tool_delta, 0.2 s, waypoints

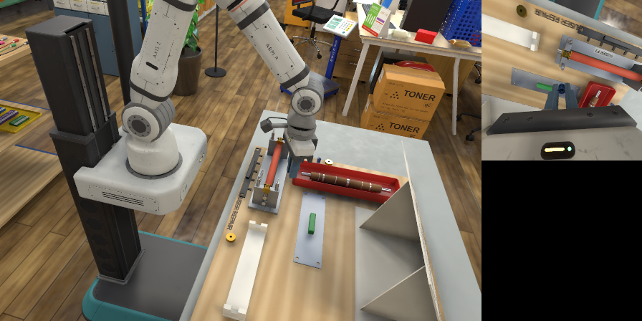R 182 567 667, 2 100 0, -15 0 99, 12. Base. Camera 733, 5 63 78, 100 -7 0

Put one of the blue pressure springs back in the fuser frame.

R544512495500501500497
